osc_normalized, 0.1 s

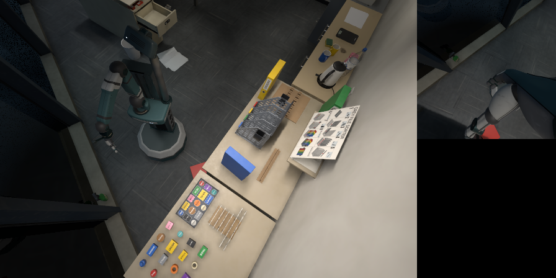R 454 -35 980, 50 45 -74, -39 -64 -66, 96, tips 15 -12 123, 21 106 124, 4 107 125. Base. Camera 732 667 2286, -36 -5 -93, -22 98 3

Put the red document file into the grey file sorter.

[0.000, 0.000, -0.025, 0.000, 0.000, 0.000, -1.00, 0.000, 0.000, 0.000, 0.000, 0.000, 0.000, 0.000, 0.000, 0.000, 0.000, 0.000, 0.000]
